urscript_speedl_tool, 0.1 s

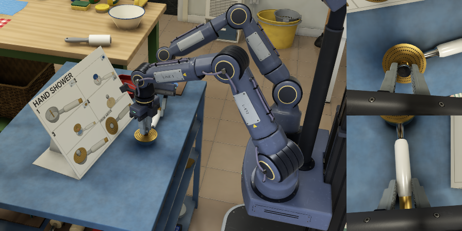R -49 1010 1407, -13 85 -51, -97 0 25, 26. L -88 974 1257, 0 100 0, 60 0 80, 23. Base. Camera 1030, 1 59 81, 100 -1 0

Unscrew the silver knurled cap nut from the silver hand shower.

speedl(in_tool([0.000, 0.000, 0.000, 0.00, 0.00, 0.00]), a=5) # right
rq_move(254) # right
speedl(in_tool([0.000, 0.000, 0.000, 0.00, 0.00, -0.60]), a=5) # left
rq_move(254) # left
set_base([0.000, 0.000, 0.00])
